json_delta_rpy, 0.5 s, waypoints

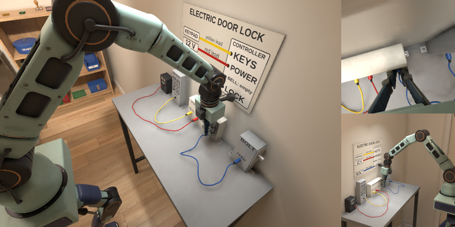R 623 -6 61, 18 2 -98, 7 -100 -1, 13. Base. Camera 260 -351 615, 34 64 -69, 89 -46 0

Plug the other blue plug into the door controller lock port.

{"arm": {"position": {"x": -1.0, "y": -0.1, "z": 5.7}, "grip": 0.20}}
